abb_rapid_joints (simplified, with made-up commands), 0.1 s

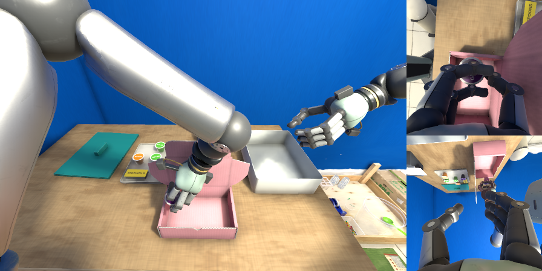R joints 135 52 -130 91 -31 70 -24, 549 -182 306, -13 81 -57, -99 -17 -1, 42, tips 0 -31 145, 23 29 147, 0 29 147, -23 29 147. L joints 135 3 -126 116 -73 37 13, 414 143 126, -7 47 -88, 99 17 1, 40, tips 0 25 144, 23 18 116, 0 -33 147, -23 19 116. Torso joints 673. Base. Camera 141 13 556, 80 13 -59, 17 -99 0
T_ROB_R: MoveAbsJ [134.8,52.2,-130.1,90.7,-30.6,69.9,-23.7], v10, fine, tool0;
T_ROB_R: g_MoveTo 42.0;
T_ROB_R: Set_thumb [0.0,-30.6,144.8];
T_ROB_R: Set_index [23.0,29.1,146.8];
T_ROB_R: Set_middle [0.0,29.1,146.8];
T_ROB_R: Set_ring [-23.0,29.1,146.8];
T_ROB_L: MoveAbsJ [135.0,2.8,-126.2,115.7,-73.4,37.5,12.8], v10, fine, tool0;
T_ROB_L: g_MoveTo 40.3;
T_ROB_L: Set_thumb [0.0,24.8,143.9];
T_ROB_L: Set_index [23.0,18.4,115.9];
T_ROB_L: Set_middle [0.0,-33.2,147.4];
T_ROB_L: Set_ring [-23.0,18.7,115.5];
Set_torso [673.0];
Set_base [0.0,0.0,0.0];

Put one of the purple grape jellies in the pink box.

T_ROB_R: MoveAbsJ [134.7,52.2,-130.1,90.6,-30.6,69.9,-23.7], v10, fine, tool0;
T_ROB_R: g_MoveTo 42.2;
T_ROB_R: Set_thumb [0.0,-30.9,144.7];
T_ROB_R: Set_index [23.0,29.2,146.4];
T_ROB_R: Set_middle [0.0,29.2,146.4];
T_ROB_R: Set_ring [-23.0,29.2,146.4];
T_ROB_L: MoveAbsJ [133.3,2.6,-126.7,115.8,-72.8,35.8,13.8], v80, fine, tool0;
T_ROB_L: g_MoveTo 25.5;
T_ROB_L: Set_thumb [0.0,21.4,142.9];
T_ROB_L: Set_index [23.0,18.6,115.7];
T_ROB_L: Set_middle [0.0,-29.4,147.1];
T_ROB_L: Set_ring [-23.0,18.8,115.5];
Set_base [0.1,0.0,0.0];
